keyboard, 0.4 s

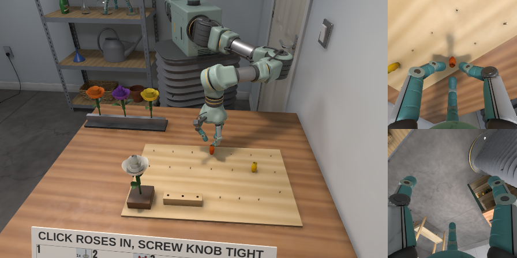R -443 328 1654, 0 100 0, 34 0 -94, 142, tips 0 -82 147, 71 41 147, -71 41 147. L 66 589 760, 0 100 0, -98 0 18, 30, tips 0 23 146, 20 -12 146, -20 -11 146. Base. Camera 672, 0 58 81, 100 0 0

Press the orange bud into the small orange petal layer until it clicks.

L> a1 f22
